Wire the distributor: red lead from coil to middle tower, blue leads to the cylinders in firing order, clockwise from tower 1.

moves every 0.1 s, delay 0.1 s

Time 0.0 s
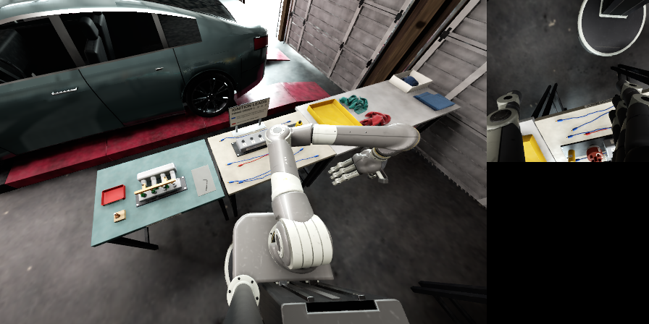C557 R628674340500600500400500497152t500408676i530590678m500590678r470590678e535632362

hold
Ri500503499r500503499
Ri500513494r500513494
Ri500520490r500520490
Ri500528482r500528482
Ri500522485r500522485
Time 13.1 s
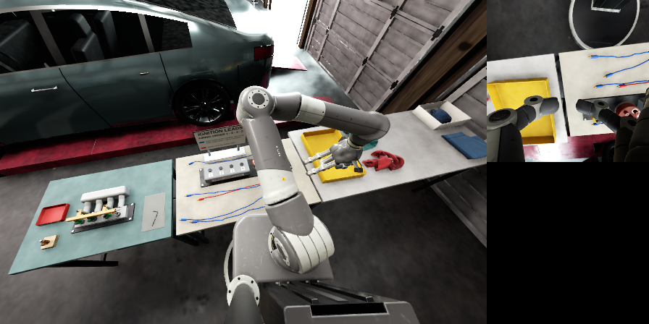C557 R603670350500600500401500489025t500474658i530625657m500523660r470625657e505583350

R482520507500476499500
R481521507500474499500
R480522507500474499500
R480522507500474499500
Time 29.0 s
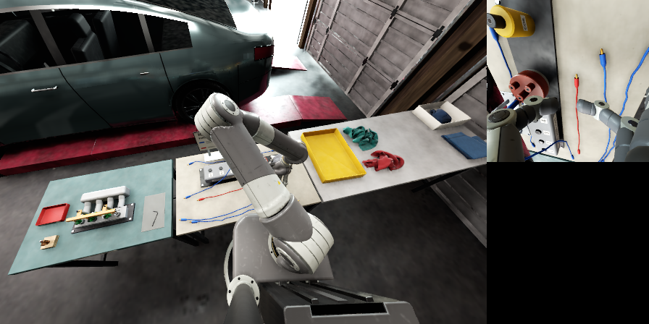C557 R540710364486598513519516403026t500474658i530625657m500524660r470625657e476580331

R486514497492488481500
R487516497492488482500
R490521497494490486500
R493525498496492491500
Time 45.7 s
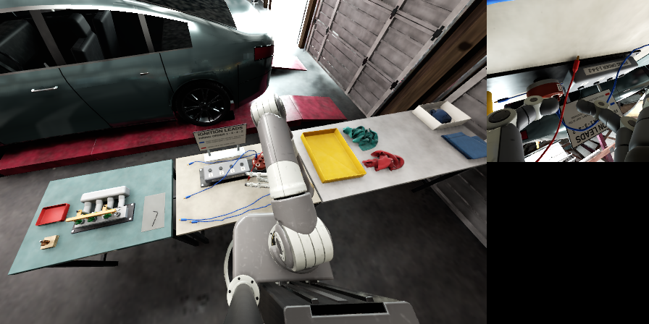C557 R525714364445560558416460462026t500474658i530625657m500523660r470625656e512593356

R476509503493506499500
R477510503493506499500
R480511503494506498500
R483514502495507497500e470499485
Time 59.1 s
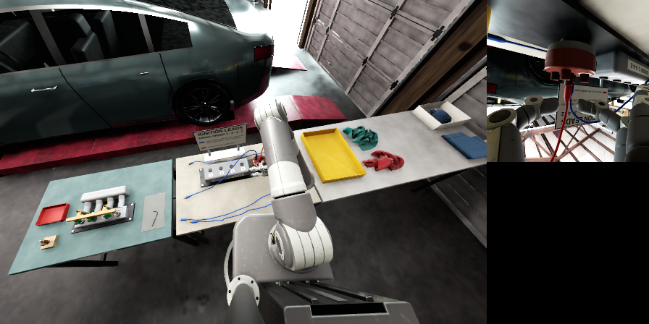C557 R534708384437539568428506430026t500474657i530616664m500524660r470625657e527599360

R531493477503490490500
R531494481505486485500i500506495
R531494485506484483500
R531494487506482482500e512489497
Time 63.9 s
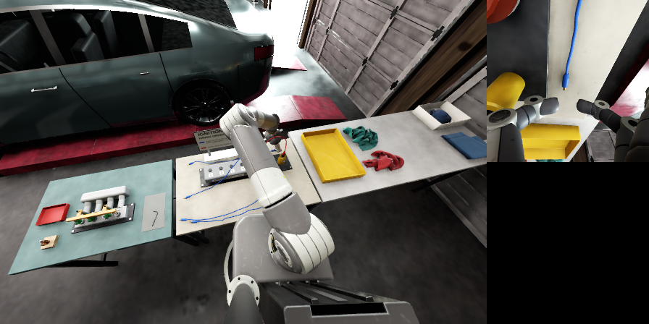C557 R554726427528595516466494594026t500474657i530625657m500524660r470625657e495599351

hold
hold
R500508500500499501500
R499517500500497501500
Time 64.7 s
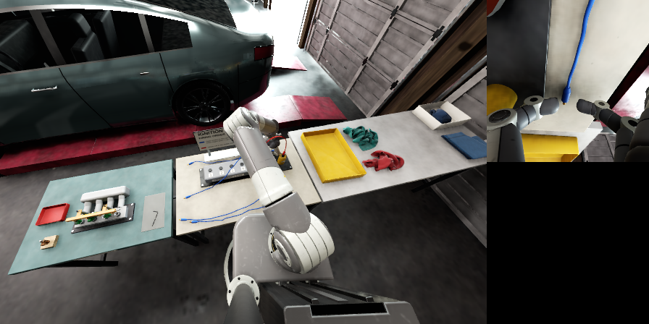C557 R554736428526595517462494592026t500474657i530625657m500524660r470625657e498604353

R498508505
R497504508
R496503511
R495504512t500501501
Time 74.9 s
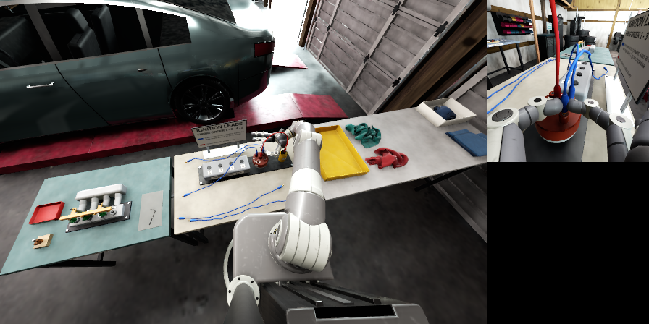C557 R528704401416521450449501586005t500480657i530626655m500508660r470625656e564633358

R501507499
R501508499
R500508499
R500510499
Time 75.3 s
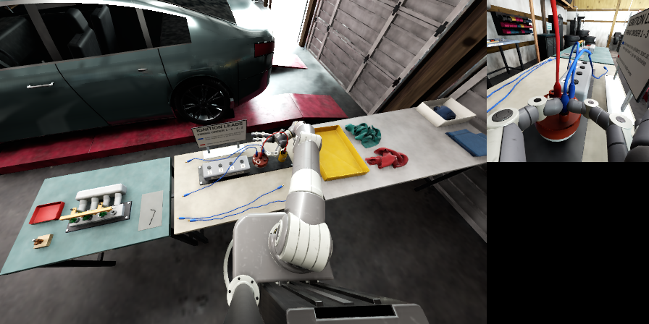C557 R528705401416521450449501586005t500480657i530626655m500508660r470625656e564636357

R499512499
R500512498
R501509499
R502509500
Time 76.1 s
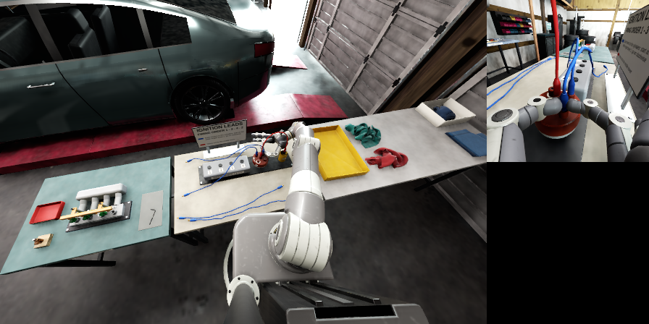C557 R529707402416521450449501586005t500479658i530626655m500507660r470625656e565640357

hold
R500508498
hold
hold
R501509498
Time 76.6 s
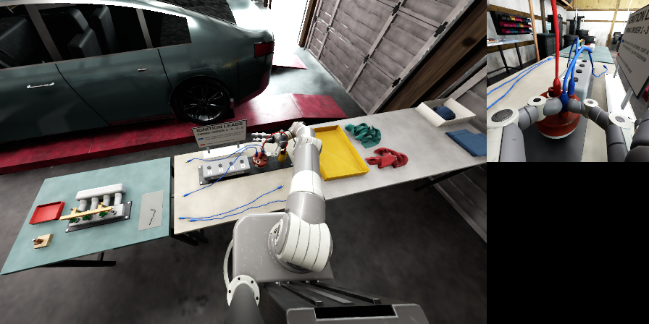C557 R529707402416521450450501586005t500479658i530626655m500507660r470625656e566639357

R501510499
hold
R500509498
hold
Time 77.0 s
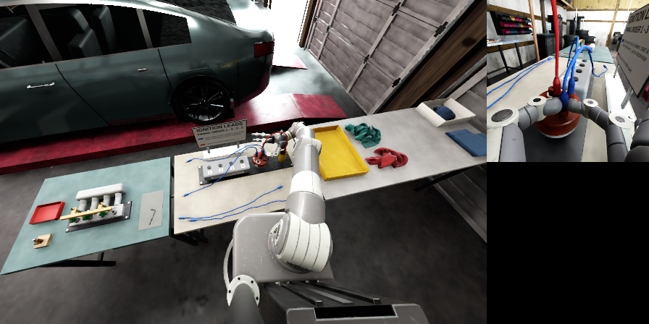C557 R529707402416520450450501586005t500479658i530626655m500507660r470625656e566640356

hold
R500505499
R500502499
R500500499
R500499500
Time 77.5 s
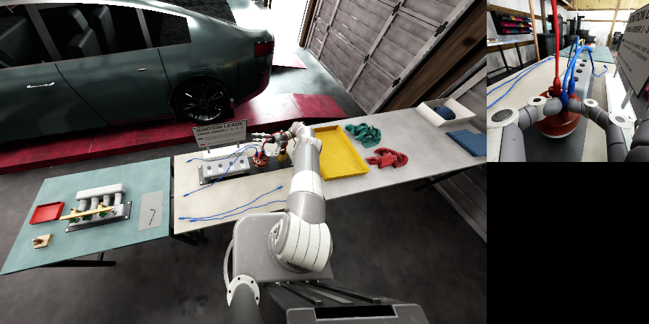C557 R529707401416521450449501586005t500479658i530626655m500508660r470625656e566638356

R500499500
hold
R500499500
hold
Rt500511494m500483488
R500500500t500504498m500494496
Rt500499500m500501500
Rt500498500m500502500
Rt500496500m500503500
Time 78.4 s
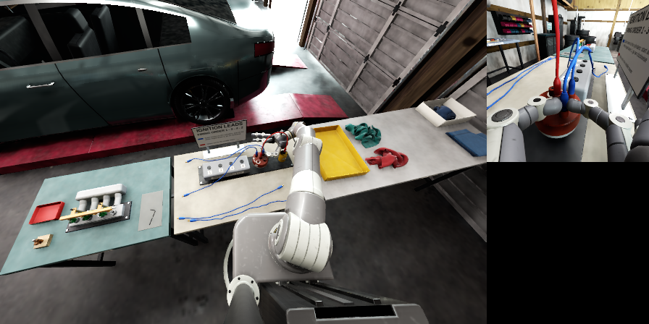C557 R529707401416521450449501586007t500478658i530626655m500508661r470625656e566639356

Rt500495500m500504500
Rt500489502i500499501m500515500
Rt500494500m500513500r500500501
Rt500499500
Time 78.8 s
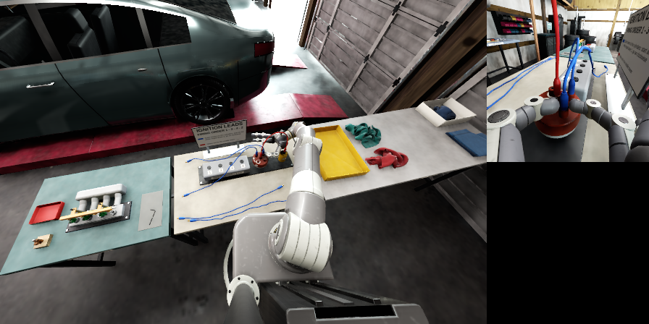C557 R529707401416521450449501586022t500471658i530626656m500517660r470625656e566639356

Rt500504499
hold
Rt500503500
R502498501
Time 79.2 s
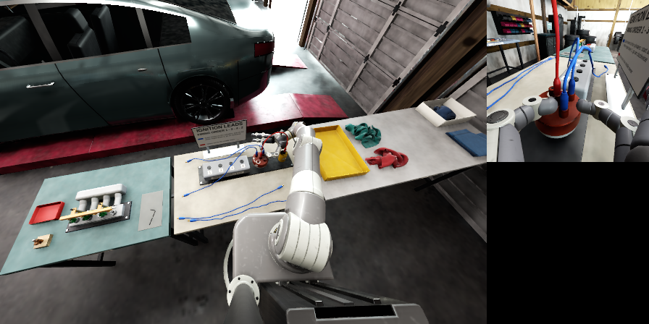C557 R529707401416521450449501586027t500473657i530625656m500523661r470625657e566639356

R505494503501501499500
R509490507502503497500
R512485512502505496500
R512485517502507496500
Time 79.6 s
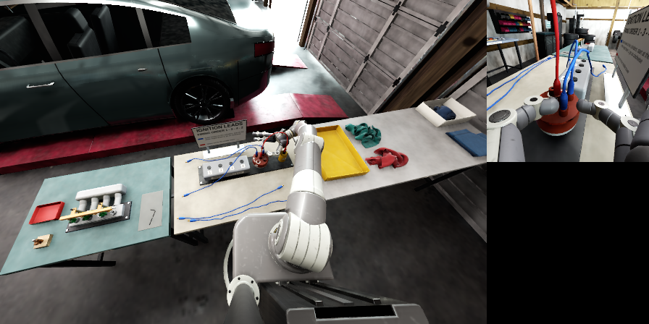C557 R531704404415524453452501588026t500474658i530625656m500523661r470625657e568633356

R510486521503509495500
R506486525503511494500
R503485527503512493500
R500481527502511493500
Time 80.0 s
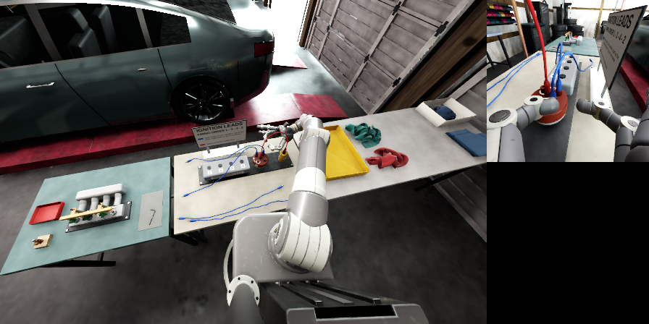C557 R535698414412532466465501594026t500474658i530625656m500523661r470625657e569623357

R498473525502511492500
R496465519503510492500e489445501
R495457511503508493500e485439497
R494456503502507494500
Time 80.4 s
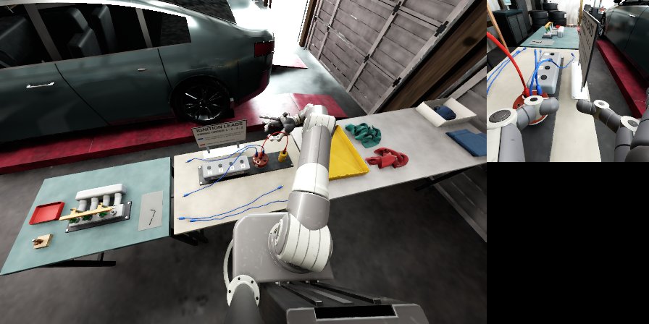C557 R534685424412543481479500598026t500474658i530625656m500523661r470625657e564601357

R493457497501506494500
R492461491500504494500
R490465486500503495500
R489472481501503496500
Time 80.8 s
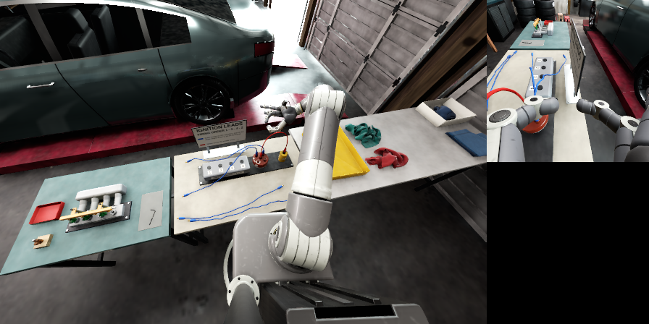C557 R531667422415551489488501599026t500474658i530625656m500523661r470625657e558577350

R487477476501502496500
R485481472500502495500
R483484471500502495500
R480486470500502495500e476465475
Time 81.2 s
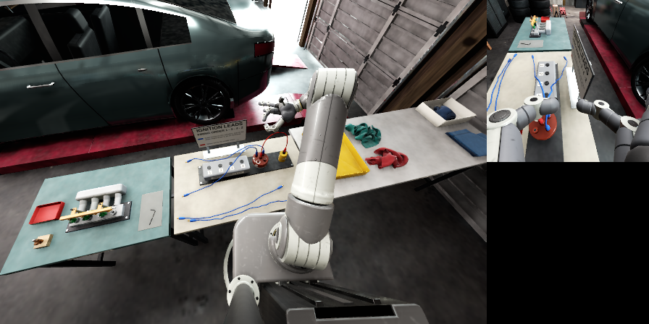C557 R525658411418557494493500600026t500474658i530625656m500523661r470625657e550558340

R476488469500501494500
R467493469500501494500
R459500469500501493500
R453506470499500493500
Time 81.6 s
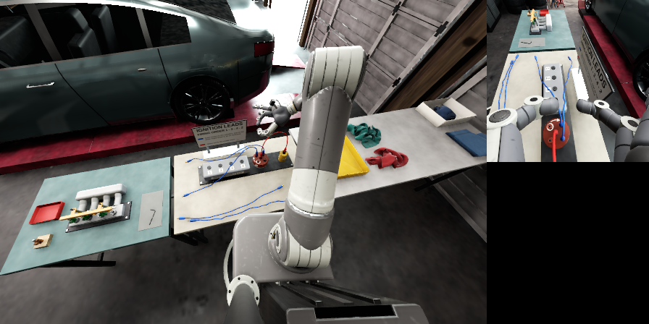C557 R512654397423564497496500600026t500474658i530625656m500523661r470625657e538544327

R450509472499500494500
R449511472500500494500
R449511472500501493500
R448511472500501493500
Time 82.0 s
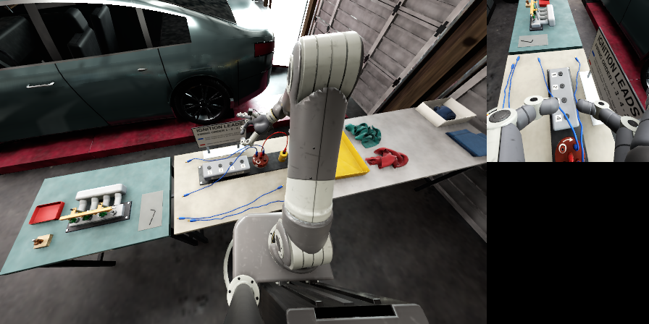C557 R490659385429571497497501600026t500474658i530625656m500523661r470625657e528537318

R448511471501501493500
R450513470501500493500
R452515468500500493500e476495483
R453519466500501493500e475498485
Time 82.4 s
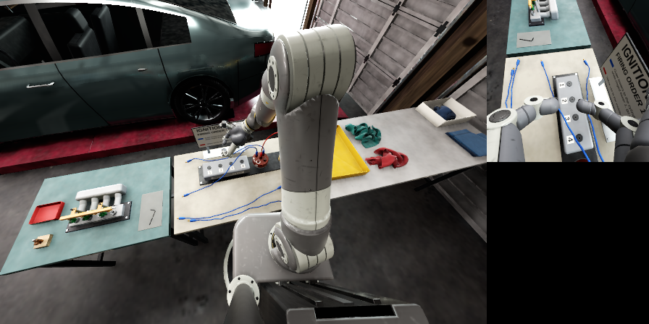C557 R468664372437578498498500600026t500474658i530625656m500523661r470625657e518534310

R455522464501501493500
R459524462501500493500
R461525461500500493500
R460527460500500494500
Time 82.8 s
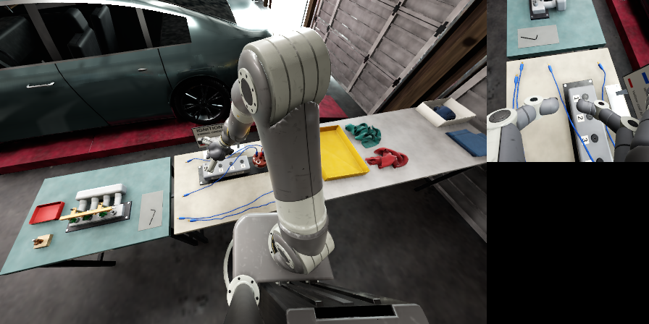C557 R449675356446584499499500600026t500474658i530625656m500523661r470625657e507535305

R460527460500500493500
R462527460501500493500
R463527459501500494500
R467527459501500494500e466513488
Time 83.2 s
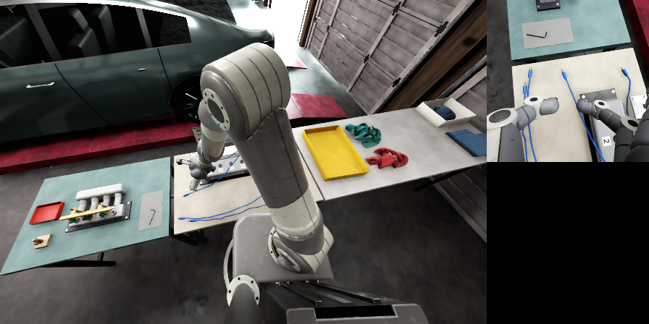C557 R432687338455589499499500600026t500474658i530625656m500523661r470625657e494540302

R471525461502500494500
R476523464502500495500
R483520469502500497500
R488516476502500498500
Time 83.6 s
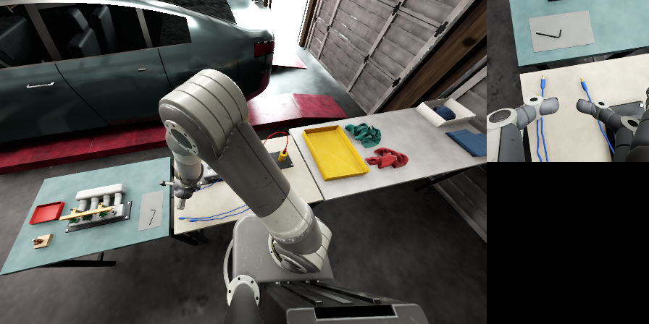C557 R421698321463593501499498600026t500474658i530625656m500523661r470625657e482545298

R491513481501500498500
R491512483501500498500
R493512484502500498500
R493516483
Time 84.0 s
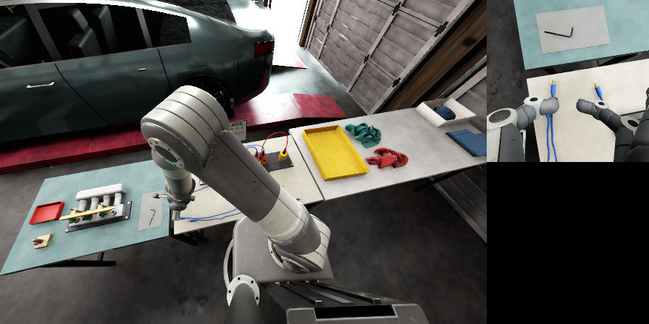C557 R416705313466594503499496600026t500474658i530625656m500523661r470625657e474549292

R492524481501500499500
R493528486501500498500
R496524494501500499500
R499515499
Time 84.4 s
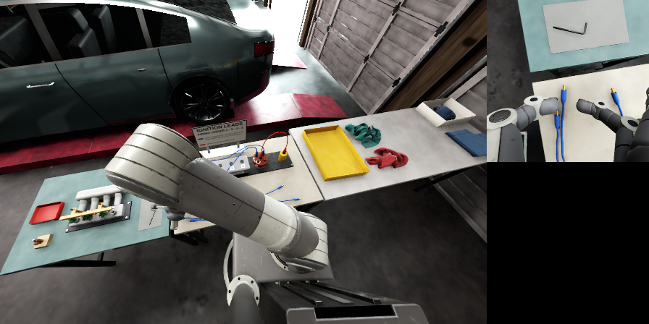C557 R414715306469595505499495600026t500474658i530625656m500523661r470625657e463558281

R500506500
hold
hold
hold
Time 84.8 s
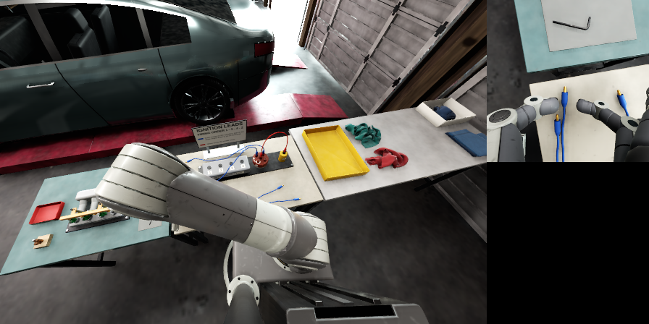C557 R413718306468595505499494600026t500474658i530625656m500523661r470625657e461560279

hold
hold
R501500499
hold
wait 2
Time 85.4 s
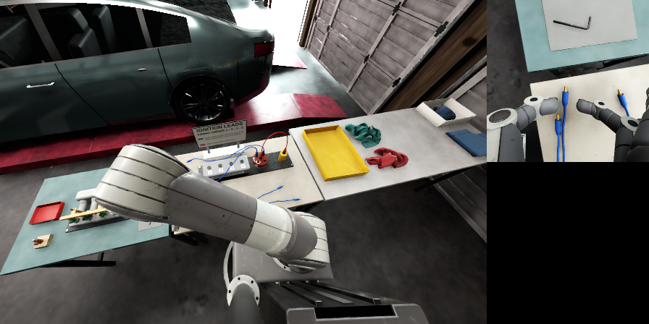C557 R414718306468595505499494600026t500474658i530625656m500523661r470625657e461560279

R500506501
R501514501500499500500
R501520500
R501521500501499500500
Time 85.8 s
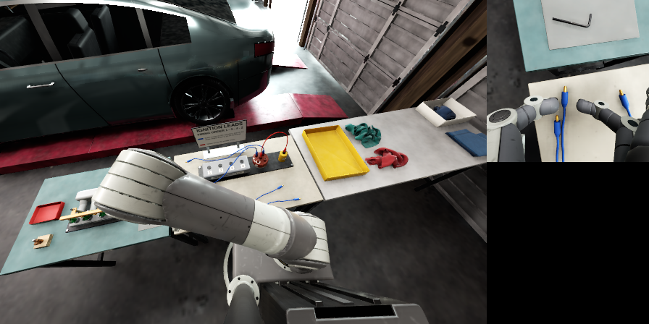C557 R414722306468595505498494600026t500474658i530625656m500523661r470625657e457565277

R501517501
R500513500
R501510500
R500508500
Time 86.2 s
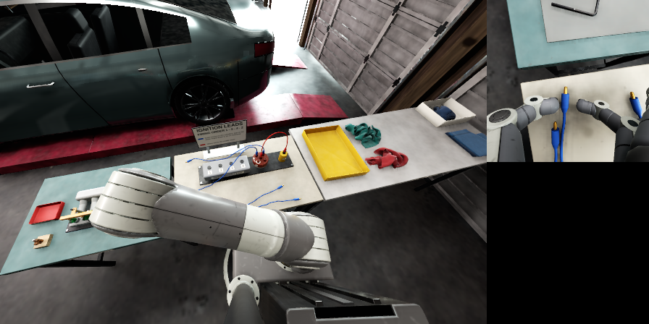C557 R414729306468595505498494600026t500474658i530625656m500523661r470625657e453571274

R500507500
R500505500
hold
Rt500499502
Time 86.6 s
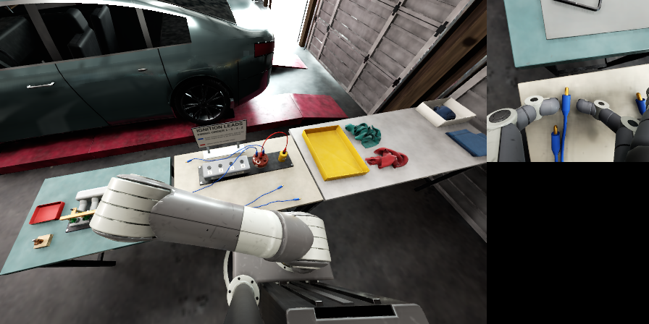C557 R414731306468595505498494600025t500475656i530625656m500523660r470625657e451573274

hold
Rt500499503
Rt500502502m500495499
Rt500503502m500495500
Rt500503501m500495500
Rt500503501m500495500
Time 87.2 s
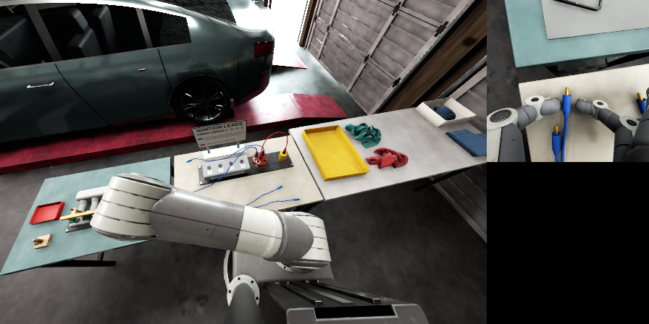C557 R414731306468595505498494600019t500477657i530625656m500520660r470625657e452573274

Rm500495500
Rt500502501m500495500
Rt500503501m500495500
Rm500495500
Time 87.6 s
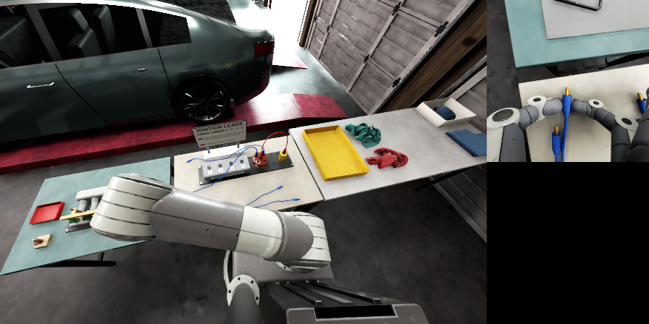C557 R414731306468595505498494600011t500480656i530625656m500514660r470625657e452573274

Rt500503501m500495500
Rt500503499i500497503m500492496r500498501
Rt500508496i500494505m500484490r500495504
Rt500513493i500493506m500478484r500493506
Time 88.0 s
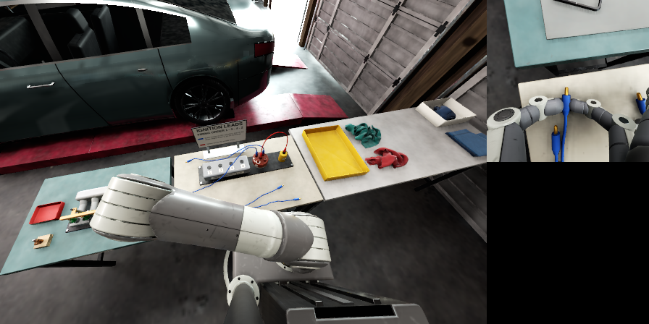C557 R414731306468595505498494600007t500481657i530624658m500511660r470623658e451573274

Ri500492506r500492506
Rt500514493i500492506m500477485
Ri500492506r500492506
Ri500492505r500492506
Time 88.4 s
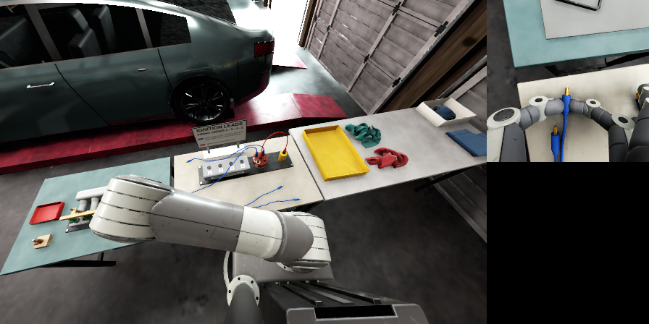C557 R414731306468595506498493600006t500482656i530614665m500511660r470620661e451573273

Ri500492505
Ri500509494r500507494
Ri500513490r500512489
Ri500513490r500512489
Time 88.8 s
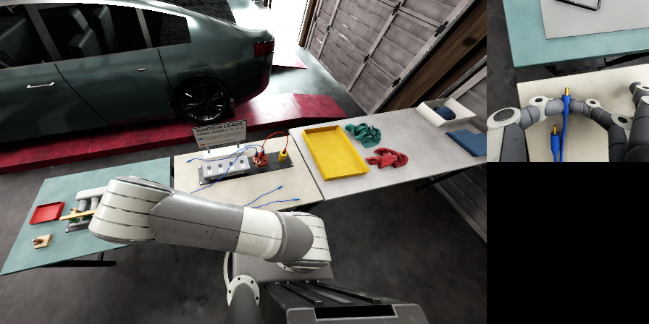C557 R414731306468595506498493600006t500482656i530614666m500511660r470621660e451573273

Ri500506495r500507493
Rr500499501
Rr500496504
Ri500505495r500496504
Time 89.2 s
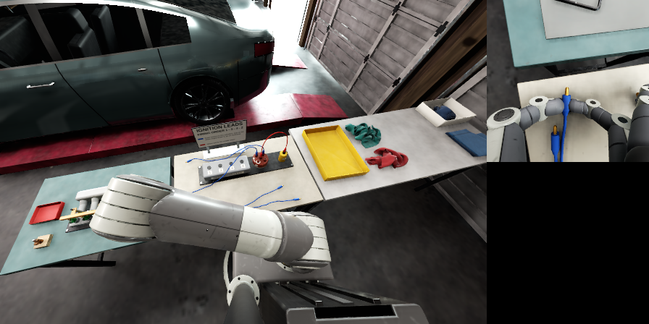C557 R414731306468595505498494600006t500482656i530622660m500511660r470630652e451573274

hold
hold
hold
R500497500
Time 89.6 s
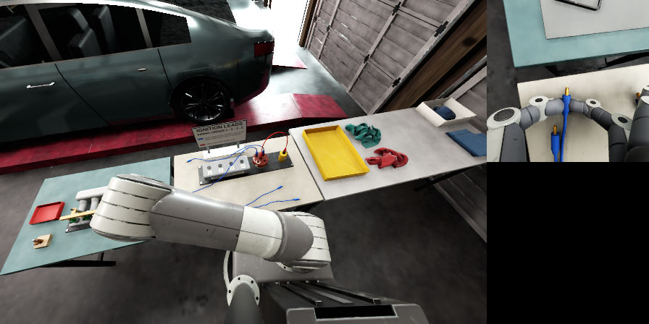C557 R414731306468595505498494600006t500482656i530622659m500511660r470627655e451573274

R500491501e506490504
R500484504502498499500e510484506
R502480508505496497500e512481506
R502482512507494495500e512482507
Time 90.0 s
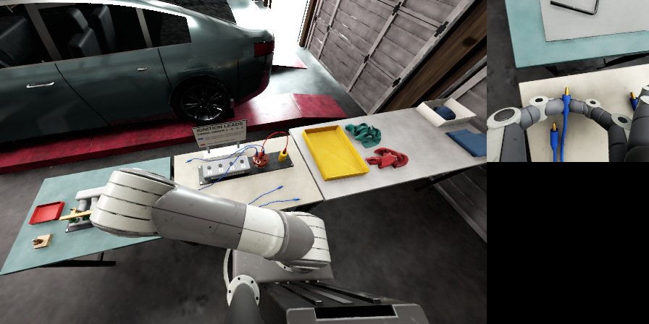C557 R414726307469595507496492600006t500482657i530622660m500511660r470626655e455567275

R502486515509493493500e511486511
R501489516509492493500e510489517
R501490516508493493500e511491522
R501492514507494494500e511493525
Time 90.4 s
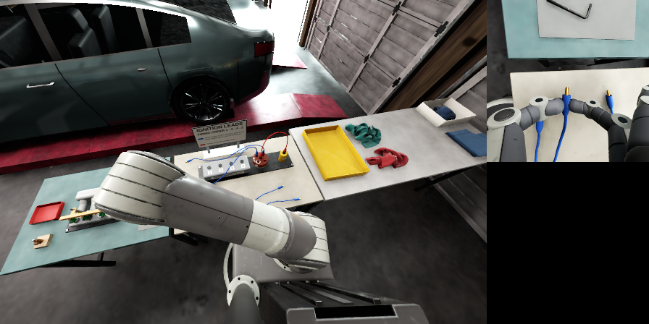C557 R415721314477596516483480597006t500482657i530622660m500511660r470626655e460562282

R501493512506494495500e511495525
R502493511506494495500e509496521
R501493512506494494500e507498516
R501492514508493492500e506499514
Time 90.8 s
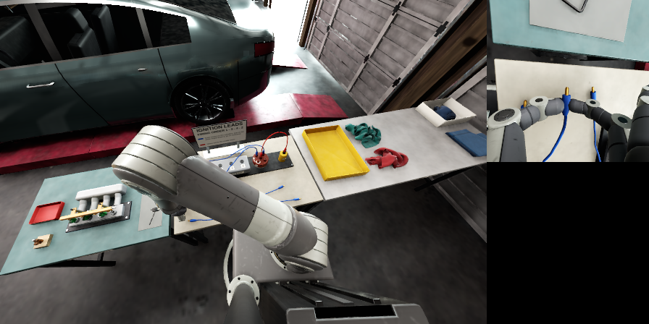C557 R416717320483596524473472592006t500482657i530622660m500511660r470626655e464560291

R502490518509491490500
R503487523511489489500
R505486526512487487500
R507486527513485485500
